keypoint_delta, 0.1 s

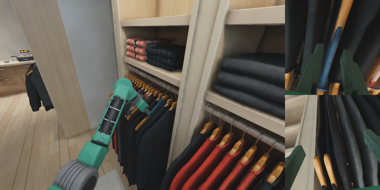R 312 491 -188, 32 93 20, -54 0 84, 104. L 30 441 596, 49 82 31, -54 0 84, 29. Base. Head 57 29. Camera 1792, 0 48 88, 100 0 0

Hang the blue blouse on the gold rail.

R500500500 L503505502500500500500500500 B500500500
